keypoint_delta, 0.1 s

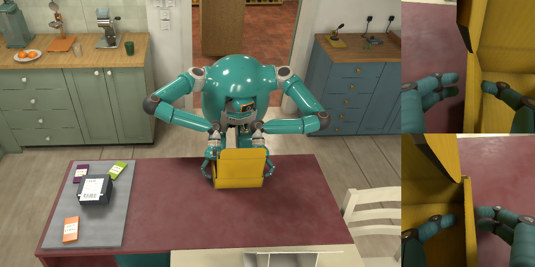R 67 1088 971, 1 69 -72, -100 -2 -3, 29, tips 0 -26 130, 12 21 130, -12 21 130. L 277 1086 977, 4 69 -73, -100 0 -5, 33, tips 0 28 129, 12 -22 130, -12 -22 130. Base. Camera 1113, 0 64 76, 100 0 0

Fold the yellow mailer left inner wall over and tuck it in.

R500501500521499500479498500t500491501i500512500m500512500 L499502500487500499518499501t500506500i500490500m500490500 B500500500
